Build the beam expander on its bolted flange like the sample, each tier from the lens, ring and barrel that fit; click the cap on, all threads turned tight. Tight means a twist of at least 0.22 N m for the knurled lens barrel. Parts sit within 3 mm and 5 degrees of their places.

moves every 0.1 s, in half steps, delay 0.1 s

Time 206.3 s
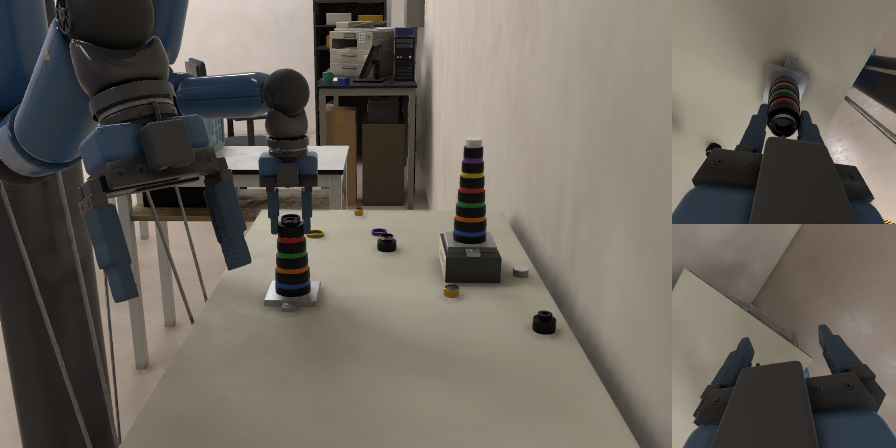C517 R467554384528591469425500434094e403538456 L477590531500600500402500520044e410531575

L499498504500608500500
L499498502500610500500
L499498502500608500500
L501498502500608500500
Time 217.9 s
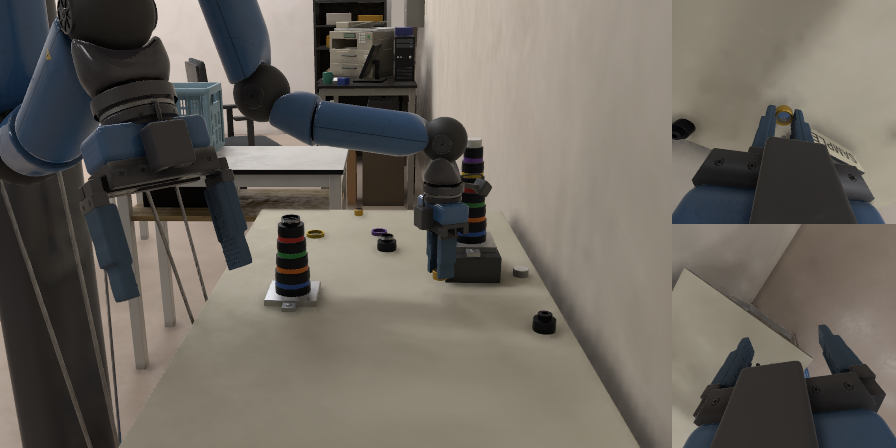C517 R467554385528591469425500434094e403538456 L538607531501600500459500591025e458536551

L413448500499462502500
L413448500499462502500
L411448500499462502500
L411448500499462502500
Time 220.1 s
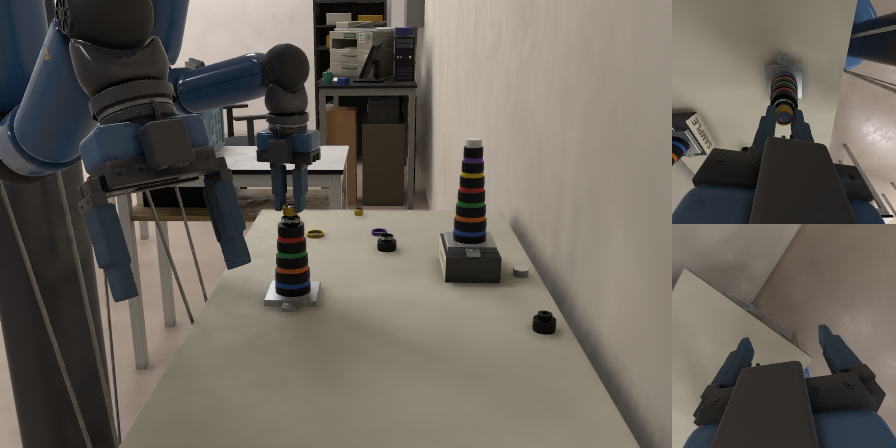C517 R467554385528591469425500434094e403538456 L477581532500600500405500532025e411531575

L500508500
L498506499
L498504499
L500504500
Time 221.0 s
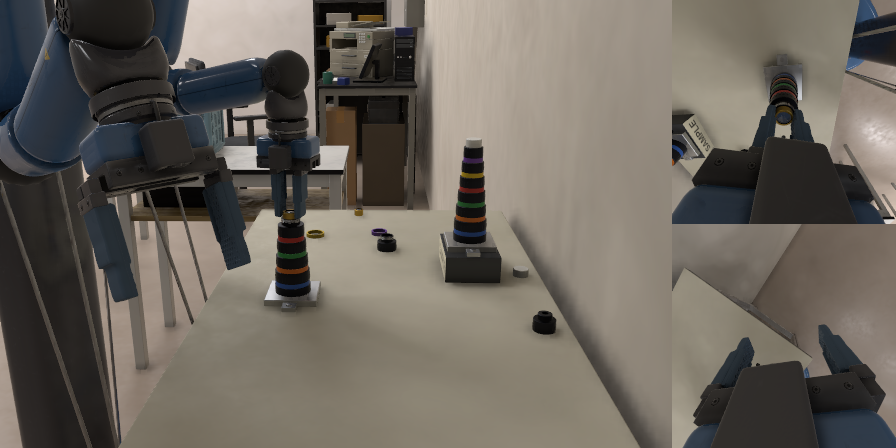C517 R467554385528591469425500434094e403538456 L477583531500600500405500532025e411531575

hold
hold
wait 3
L505486503500494500521
L514472510500486500500
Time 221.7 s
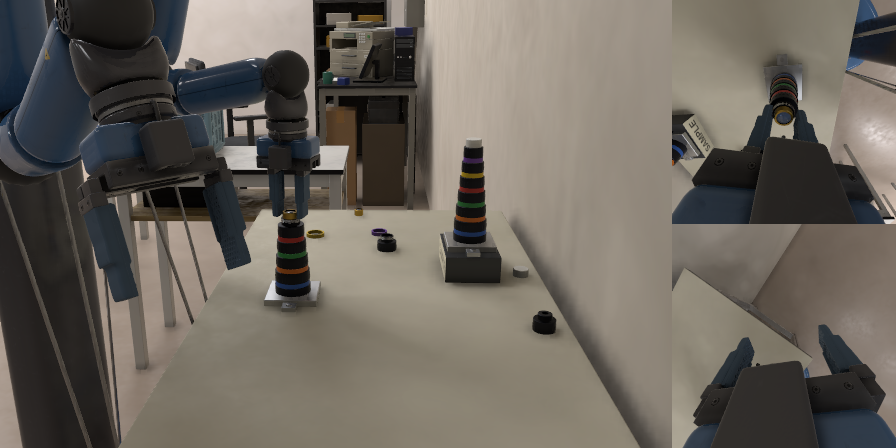C517 R467554385528591469425500434094e403538456 L478582532500600500405500530033e411531575

L535472524500480500500
L556482537500476500500
L572494550500474500500
L577504560500474500500
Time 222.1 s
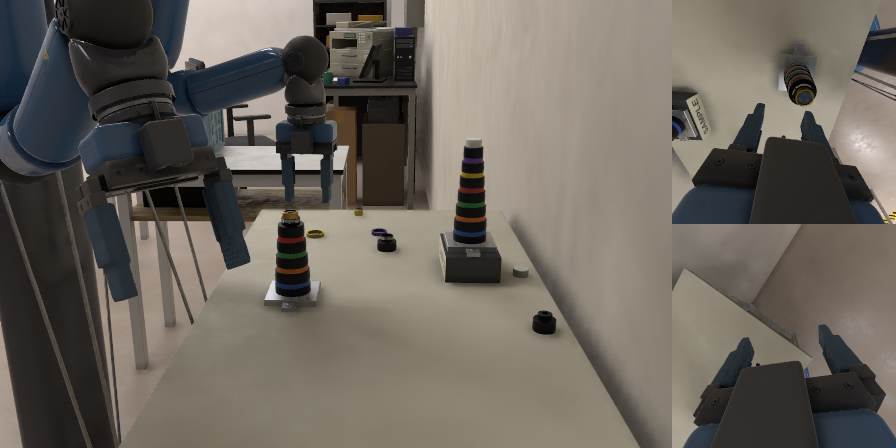C517 R466554385528591469425500434094e403538456 L489578539500600499401500513054e415534564

L575514567502474499500
L570522574502474499500
L558528577502474501500
L549532581502474501500
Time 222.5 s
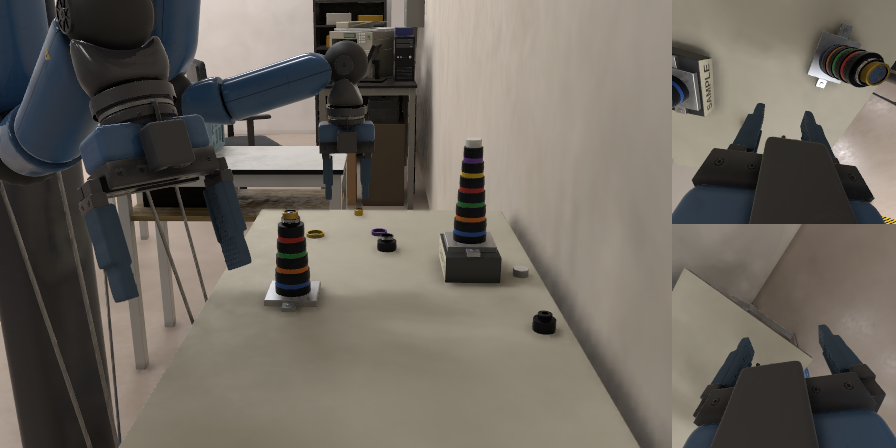C517 R467554385528591469425500434094e403538456 L504583555499600499400499493054e426537556

L539536587501474498500
L526538591501472498500
L509540593502472499500
L494540594502474499500
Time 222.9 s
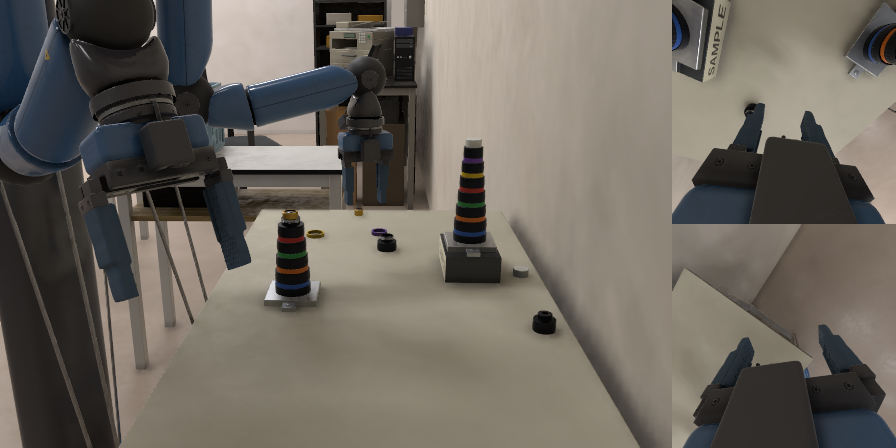C517 R467554385528591469425500434094e403538456 L511591575500600499404500472054e434537554

L478538591502474501500
L467536588502474501500
L455536583502474501500
L446534579502474501500
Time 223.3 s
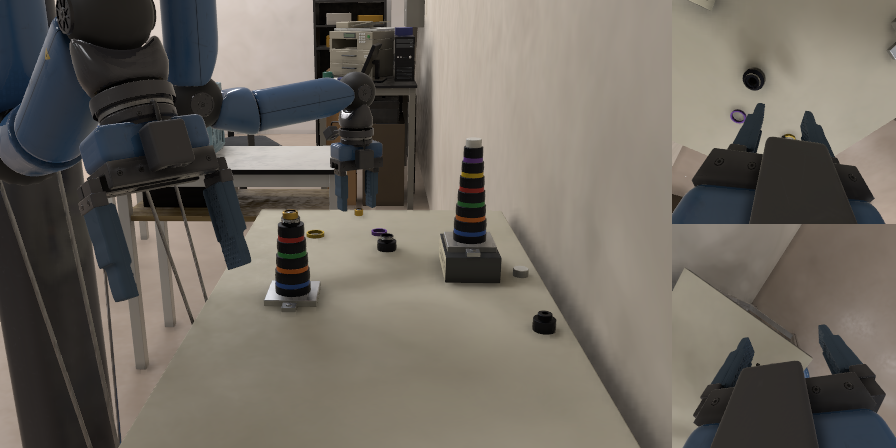C517 R467554385528591469425500434094e403538456 L504599595500600499412499453054e436538554

L439534575502474501500
L434534570502474501500
L437530560502476501500
L446528550502480501500
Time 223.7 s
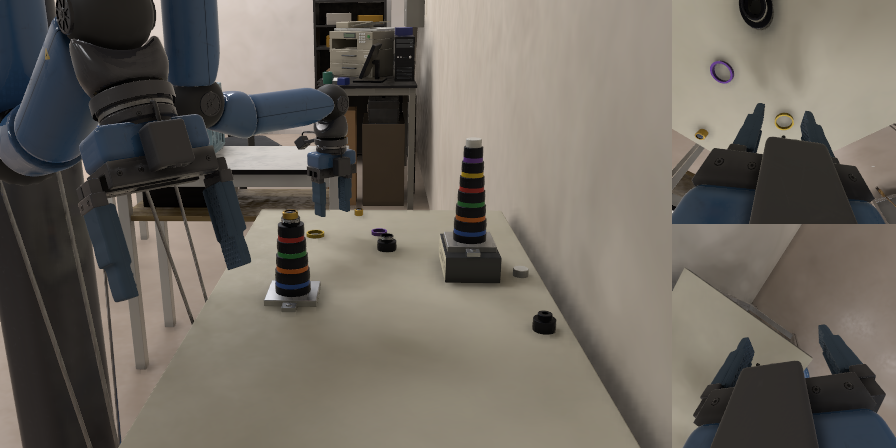C517 R467554385528591469425500434094e403538456 L491606610500600499422500437054e436538553

L460526535502488501500
L474520520
L487512509
L497504503
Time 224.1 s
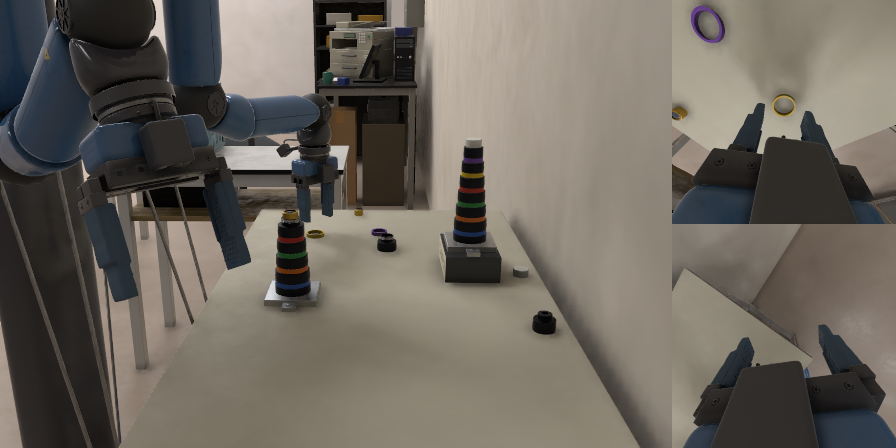C517 R467554385528591469425500434094e403538456 L485610616500600499426500433054e437538553

hold
L500500500
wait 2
L498514501
L498528501
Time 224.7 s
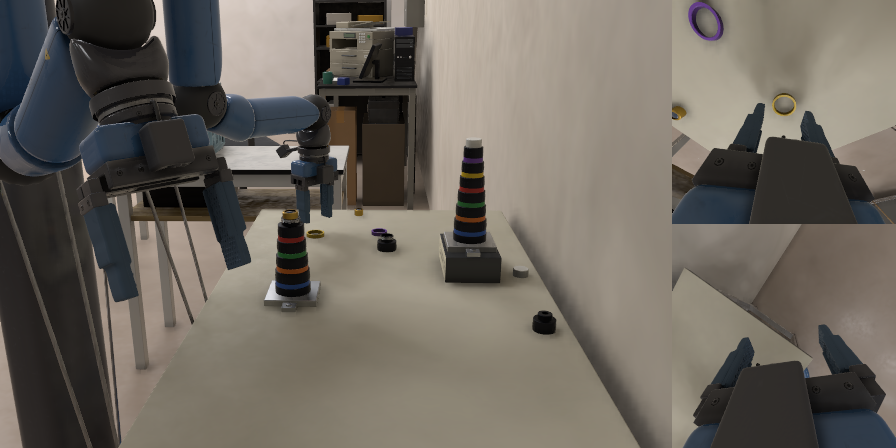C517 R467554385528591469425500434094e403538456 L485611616500600500426500433054e437538553

L498532499
L500532500
L500524500
L500514500
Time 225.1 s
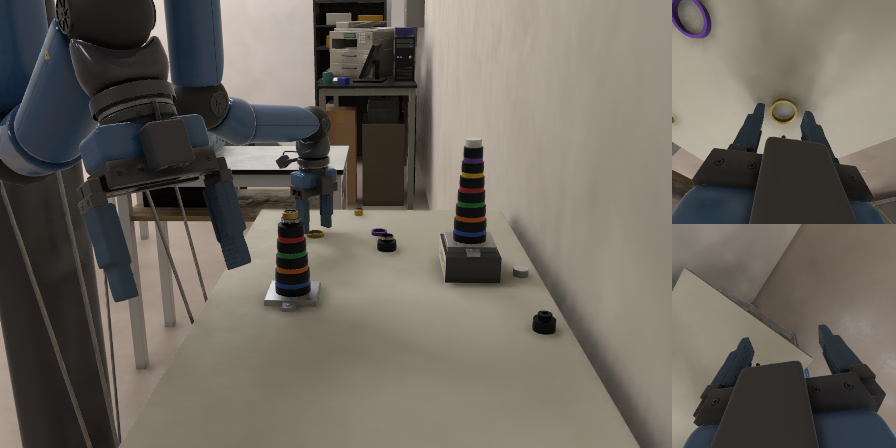C517 R467554385528591469425500434094e403538456 L484618616500600500426500433054e438538554

L500506500
hold
L500500500
L500500500500498500477
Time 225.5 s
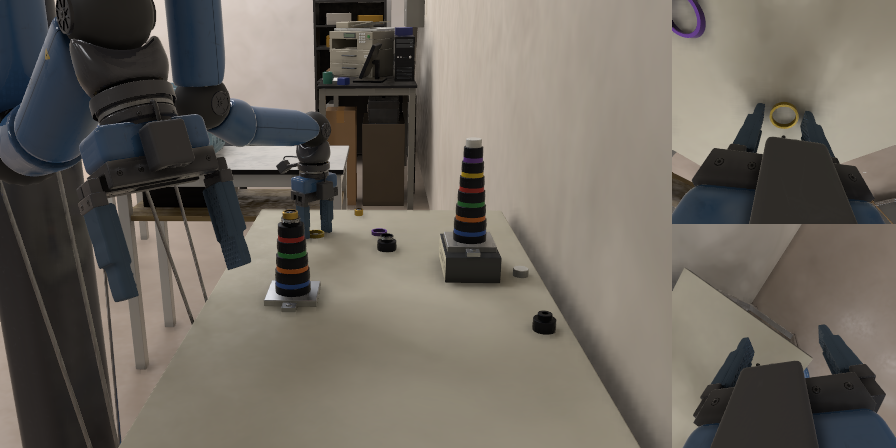C517 R467554385528591469425500434094e403538456 L484620616500600500426500433054e439538555

hold
hold
hold
hold
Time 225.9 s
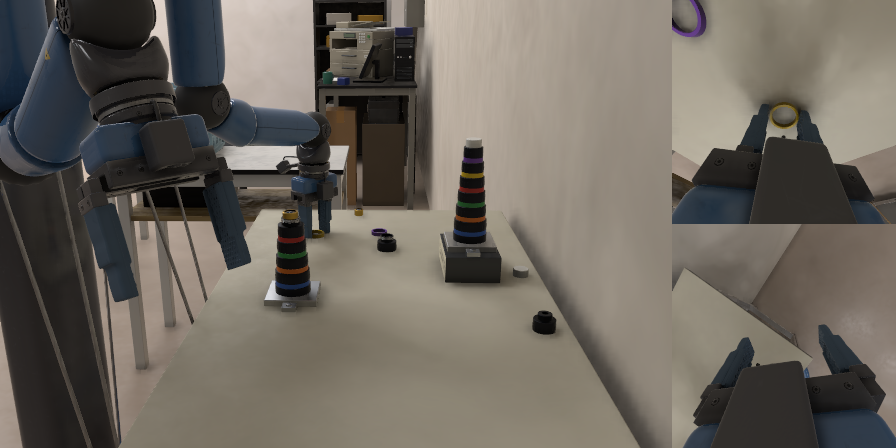C517 R467554385528591469425500434094e403538456 L484620616500600500426500432039e439538555

hold
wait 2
L505486495500496500490
L513470489500488500500
L528464472500480500500
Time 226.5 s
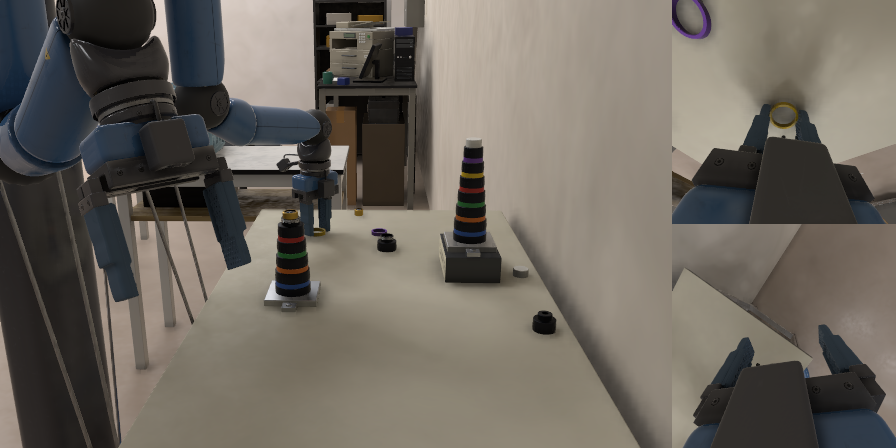C517 R467554385528591468425500434094e403538456 L486616615500600500429500429038e438538554

L547462456500476500500
L558460443500474500500
L565460434498474499500
L562460427498474499500
